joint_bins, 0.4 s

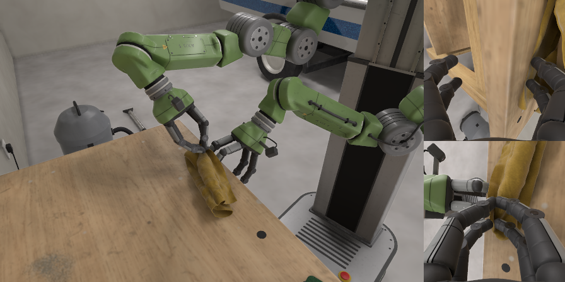R joints 13 29 67 3 135 165 116, 559 -196 941, -25 51 -82, 92 -15 -37, 0, tips 18 -2 147, 18 7 148, -18 5 148, -18 -9 147. L joints -48 7 15 95 131 92 0, 523 -159 852, 68 -21 -71, 67 -21 71, 100, tips 19 58 147, 18 -58 147, -18 -58 147, -18 58 147. Torso joints 646. Camera 943 247 1364, -56 -59 -58, -71 70 -3

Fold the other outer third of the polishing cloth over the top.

128 124 123 136 130 126 130 0 128 128 128 128 128 128 128 128 128 128 128 128 128 128 128 128 128 128 128 200 128 128 128 128 128 128 128 128 128 128 128 128 128
